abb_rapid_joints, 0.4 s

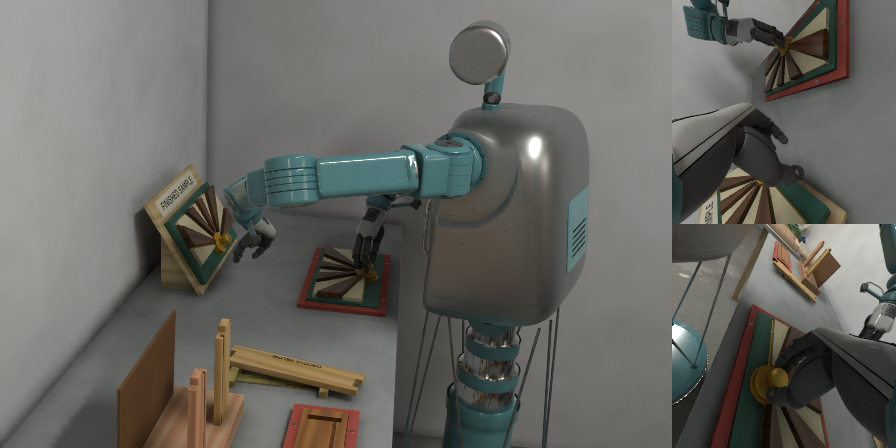R joints 59 37 -77 119 65 -59 -14, 350 -29 817, 0 -1 -100, 1 100 -1, 33, tips 15 22 124, 24 70 126, 7 71 125. L joints 98 55 -111 96 117 -33 -91, 542 220 863, 48 -2 -88, 19 98 8, 26, tips 15 -18 124, 15 -75 126, 7 -44 74. Torso joints 272. Base. Camera -403 1533 1529, 45 -83 -34, -86 -50 7
T_ROB_R: MoveAbsJ [59.1,36.7,-77.0,118.8,65.1,-58.7,-14.5], vmax, fine, tool0;
T_ROB_R: g_MoveTo 33.4;
T_ROB_R: Set_thumb [14.5,22.5,124.5];
T_ROB_R: Set_index [24.3,70.4,125.8];
T_ROB_R: Set_middle [6.6,71.2,125.5];
T_ROB_L: MoveAbsJ [97.9,55.2,-111.4,96.2,116.9,-32.8,-90.6], vmax, fine, tool0;
T_ROB_L: g_MoveTo 26.0;
T_ROB_L: Set_thumb [15.2,-18.4,124.4];
T_ROB_L: Set_index [15.3,-75.1,125.6];
T_ROB_L: Set_middle [6.6,-43.7,74.2];
Set_torso [271.7];
Set_base [0.0,0.0,0.0];

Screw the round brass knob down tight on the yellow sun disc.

T_ROB_R: MoveAbsJ [68.8,23.9,-81.0,97.2,97.4,-77.9,-74.0], vmax, fine, tool0;
T_ROB_R: g_MoveTo 24.6;
T_ROB_R: Set_thumb [15.5,27.8,124.4];
T_ROB_R: Set_index [23.8,65.2,125.8];
T_ROB_R: Set_middle [6.6,67.3,125.6];
T_ROB_L: Set_thumb [15.2,-18.1,124.4];
T_ROB_L: Set_index [15.3,-74.9,125.6];
T_ROB_L: Set_middle [6.6,-43.8,73.6];
